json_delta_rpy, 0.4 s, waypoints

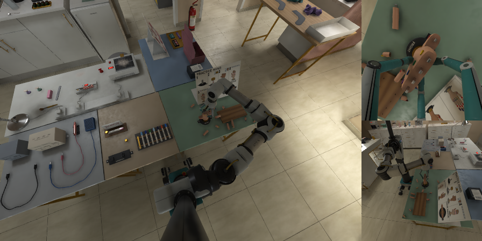R 461 -378 119, -1 -2 -100, 100 5 -1, 37, tips 0 -26 201, 18 13 199, -23 11 200. Base. Camera 112 -30 1003, 37 -13 -92, -34 -94 0

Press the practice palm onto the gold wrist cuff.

{"arm": {"position": {"x": -0.1, "y": 0.6, "z": 2.7}, "rotation": {"roll": -0.5, "pitch": -0.4, "yaw": -0.3}, "grip": 0.13, "thumb": {"thumb_x": 0.0, "thumb_y": 18.4, "thumb_z": -5.4}, "index": {"index_x": -5.8, "index_y": -11.4, "index_z": -3.1}, "middle": {"middle_x": 9.5, "middle_y": -10.3, "middle_z": -4.0}}, "base": {"forward": 0.3, "left": -0.3, "turn_left": 0.0}}
